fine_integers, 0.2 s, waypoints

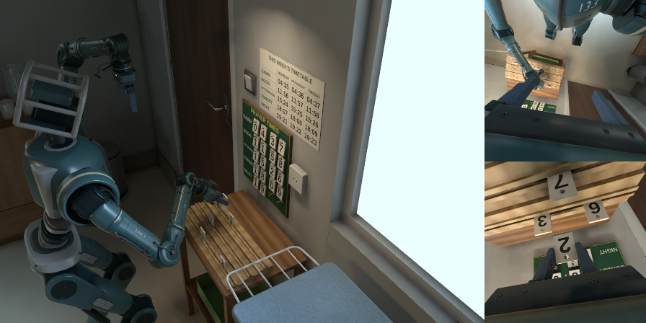R 558 -114 824, 71 -2 -70, 3 100 0, 39. L 285 46 1266, 0 0 -100, 0 100 0, 110. Camera -59 -1370 1930, 41 73 -55, 86 -50 -2
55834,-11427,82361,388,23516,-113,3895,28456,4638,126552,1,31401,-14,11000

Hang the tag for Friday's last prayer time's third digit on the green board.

64755,-16588,82617,337,23480,-127,2994,28505,4667,126528,0,31407,-16,11000
